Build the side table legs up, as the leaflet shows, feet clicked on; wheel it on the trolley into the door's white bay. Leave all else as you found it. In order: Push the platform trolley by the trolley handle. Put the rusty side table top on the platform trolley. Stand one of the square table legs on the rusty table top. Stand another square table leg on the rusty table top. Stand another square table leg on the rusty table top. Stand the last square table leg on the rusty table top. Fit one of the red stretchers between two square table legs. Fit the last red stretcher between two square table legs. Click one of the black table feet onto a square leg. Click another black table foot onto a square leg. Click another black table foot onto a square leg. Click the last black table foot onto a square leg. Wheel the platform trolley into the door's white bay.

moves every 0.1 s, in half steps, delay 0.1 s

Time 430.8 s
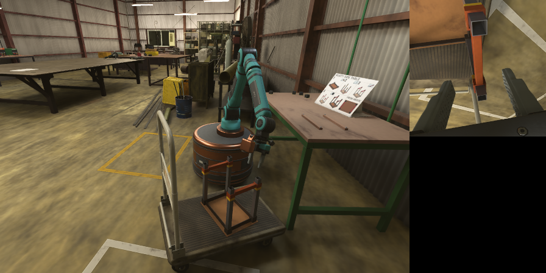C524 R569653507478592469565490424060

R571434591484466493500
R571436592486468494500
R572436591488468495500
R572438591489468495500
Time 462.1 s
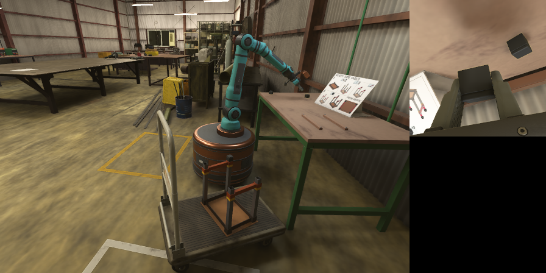C524 R731600759570571496515491598033

R441486382502506502500
R442486380502508500500
R441484380502508500500
R439486381502510500500
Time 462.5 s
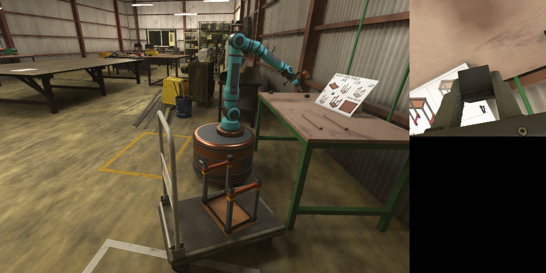C524 R721597737570572495519489598033

R438488382500510502500
R438490382500512502500
R438490381500512502500
R438492382500512502500
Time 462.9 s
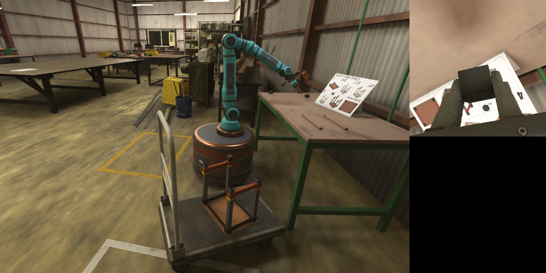C524 R711596718569572492524488596033

R439492380498512501500
R439496380498512501500
R438498379498514501500
R438498379498514501500
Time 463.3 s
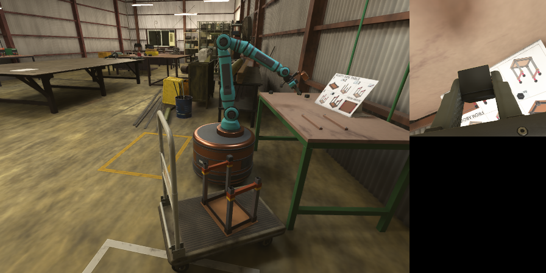C524 R700595696568572488531487594033

R437500380498514501500
R438502380497514499500
R439504378497514499500
R438506378496516500500
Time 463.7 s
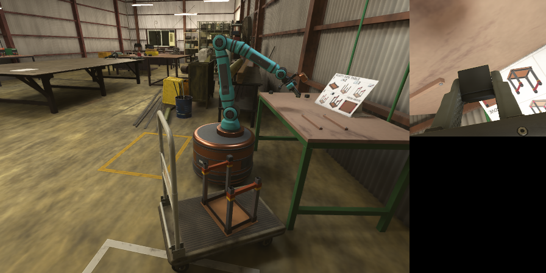C524 R687595672567572481539487591033

R437510377496516502500
R436512378496516500500
R436514378497516499500
R436516380497516499500
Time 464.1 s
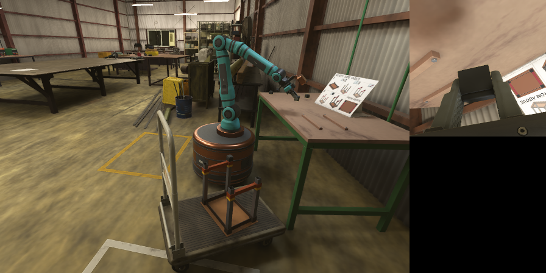C524 R676597649565571474547489587033

R435516380497516502500
R434520384496516500500
R431522385496516500500
R428526387496514501500
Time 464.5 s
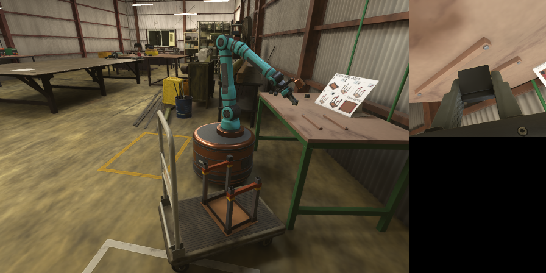C524 R665600630563571467555490583033

R427528388497514502500
R426532391498514501500
R425534391498516501500
R424536394496516501500
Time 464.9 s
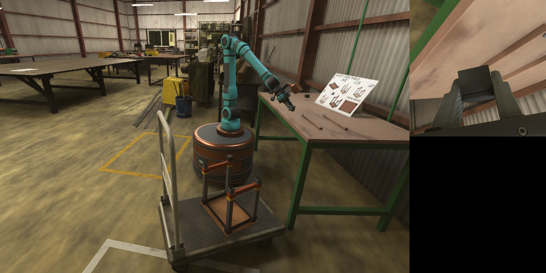C524 R650606608559570460563491578033

R425538393497514503500
R425542395498514501500
R426544394499512501500
R427544396499512501500
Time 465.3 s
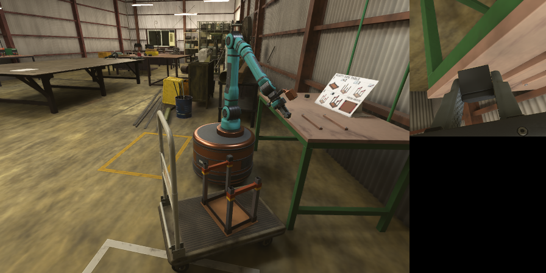C524 R638612591556570455568492573033

R429544396499512501500
R430546397499512501500
R430548397499510501500
R429548397497510503500
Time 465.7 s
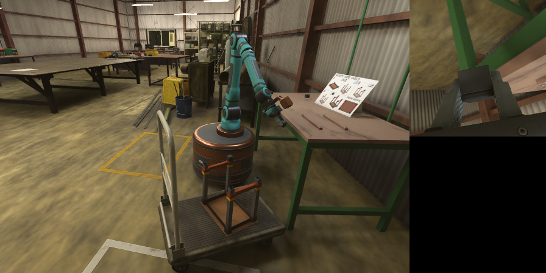C524 R625621572552570451574493567033

R429550399497510503500
R430550400497510503500
R430552400497510500500
R429552401497512500500
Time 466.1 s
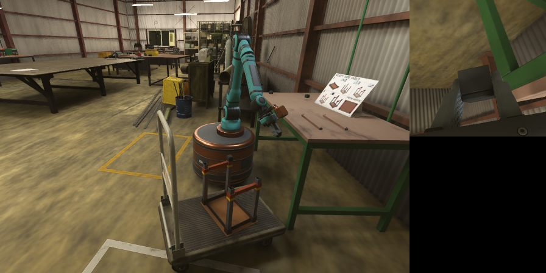C524 R610631550547570447578495562033

R428552400496512502500
R429552401498510503500
R430554402498510503500
R430554401496510502500
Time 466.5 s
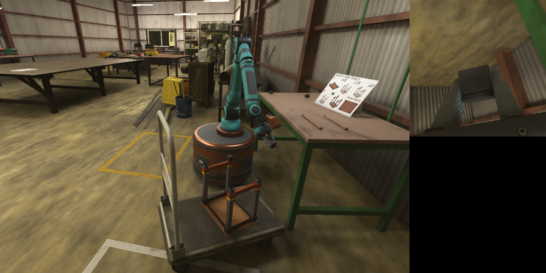C524 R599640534544570443582496558033

R430554404496510502500
R430556403496510502500
R432560409496510502500
R441568421496510502500
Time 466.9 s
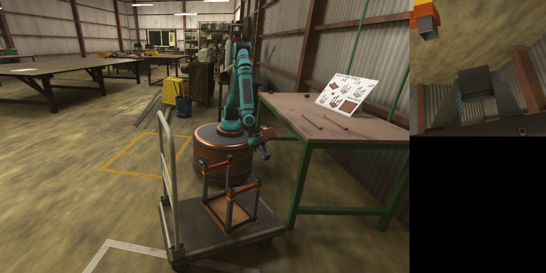C524 R586651516539569440585498553033

R453572439496508502500
R473568463
R487556486
R498532499
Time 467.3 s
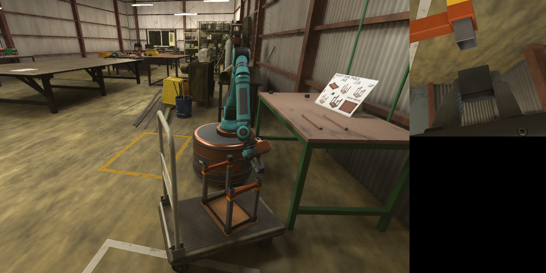C524 R577666503535569437587500549033

R499512502498500499500
hold
hold
hold
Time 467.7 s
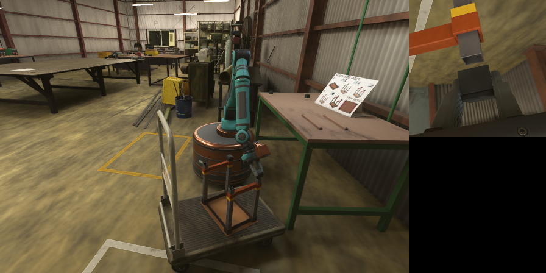C524 R577669503535568436587500549033

hold
hold
R503498504
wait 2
R499496502
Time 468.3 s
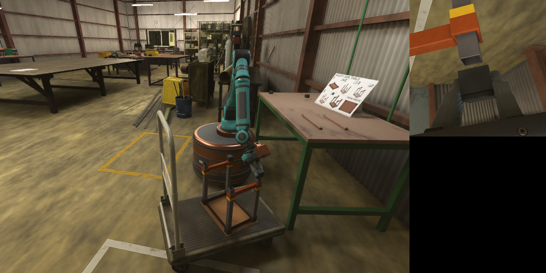C524 R577669504536568436587500549033

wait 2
R496508503
R495516502
R495522502
R497520501
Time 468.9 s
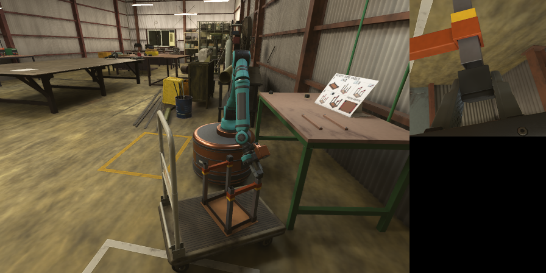C524 R576672504536568436587500549033

R499518502
R499516502
R499510502
R499504502
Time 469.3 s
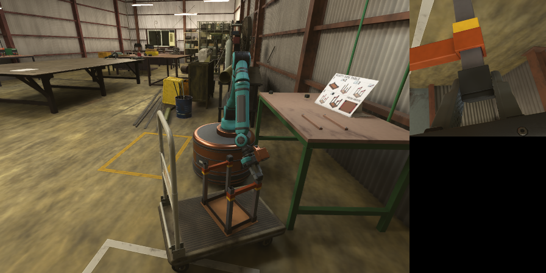C524 R576675504536568436587500549033

hold
hold
R500512500
R500526500
R500532500
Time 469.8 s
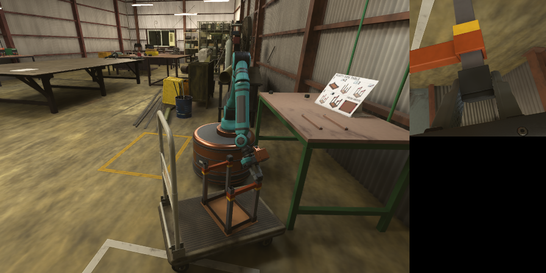C524 R576676504536568436587500549033

R500524500502500501500
R500514500
hold
hold
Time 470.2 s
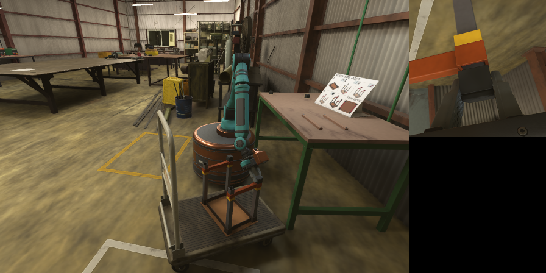C524 R577679504536567435587500549033

R499504502503500502500
R498496503502500501500
R498494503
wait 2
R499496502501500503522
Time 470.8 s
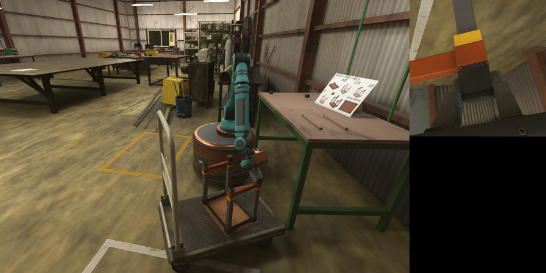C524 R576679504536567436587500549033

R499498502
hold
R499496502
R494476510
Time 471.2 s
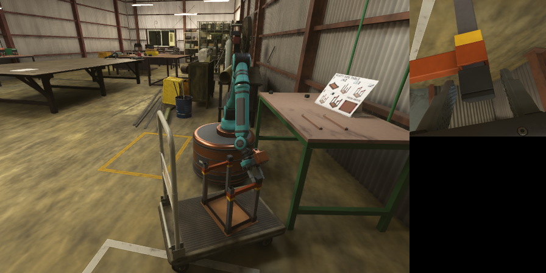C524 R576679504535568436587500549055

R488450521501500498505
R484424532
R484410541
R502406558500496500500
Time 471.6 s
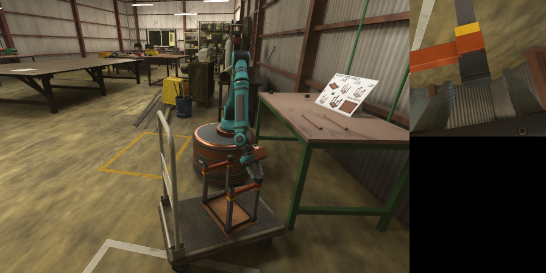C524 R575670508536568436587500549060

R525408574501490498500
R551418588502486497500
R564430593502484497500
R574438597502482497500
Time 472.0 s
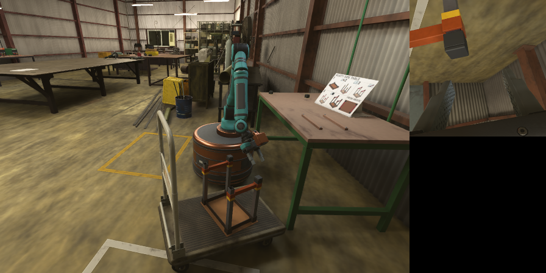C524 R580654521540568439584498554060

R575442597501480496500
R575442598502480494500
R576442599502480494500
R577440599502480494500
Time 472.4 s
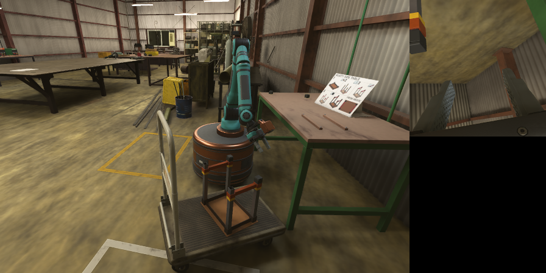C524 R594644539549567444578496563060

R577440598502480494500
R576440598503480494500
R576442600503480494500
R576444599501480496500
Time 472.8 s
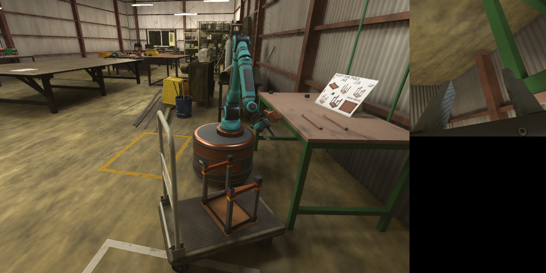C524 R608633557557566451569493572060

R577444600503480497500
R577446600503480497500
R579446601503480497500
R579448601502480496500
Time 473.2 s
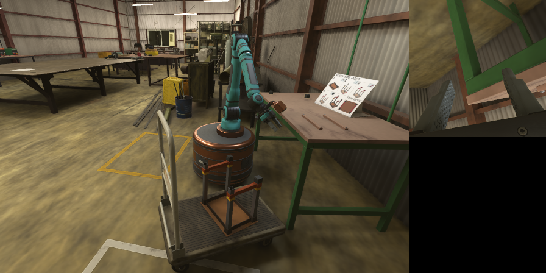C524 R620624573562566458561492579060

R579450601503480498500
R581454600503480498500
R582456602503480498500
R584458604503478498500
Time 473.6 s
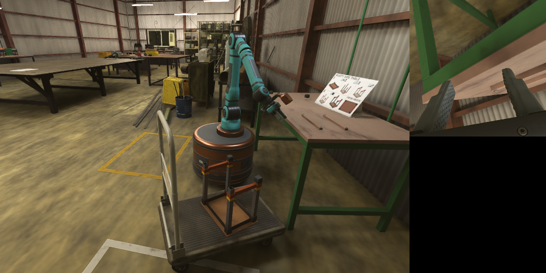C524 R637615593568566468550490586060

R584460604503478498500
R583464603503480501500
R583468604503480501500
R582470606503480501500
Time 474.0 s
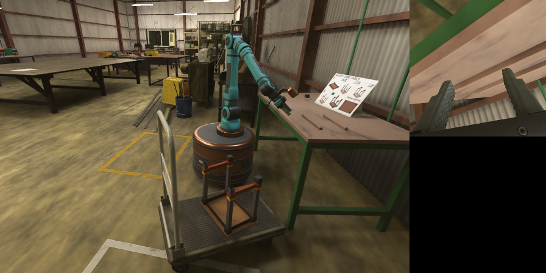C524 R652608612571567478539489591060

R581474607502480499500
R581476608502482499500
R580480610502482499500
R577482612500482500500
